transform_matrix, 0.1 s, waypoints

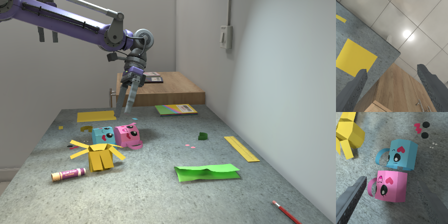R 399 -530 98, -50 -10 -86, 37 88 -31, 80. L 487 -43 304, 0 0 -100, 0 100 0, 80. Camera -308 -1241 354, 77 58 -25, 60 -80 0
right matrix: -0.785 0.365 -0.500 0.399 0.469 0.878 -0.096 -0.530 0.404 -0.310 -0.861 0.098; gripper: 0.080
left matrix: -1.000 0.000 0.000 0.487 0.000 1.000 0.000 -0.043 0.000 0.000 -1.000 0.304; gripper: 0.080

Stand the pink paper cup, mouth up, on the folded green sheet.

right matrix: -0.786 0.374 -0.492 0.405 0.476 0.874 -0.096 -0.537 0.394 -0.310 -0.865 0.086
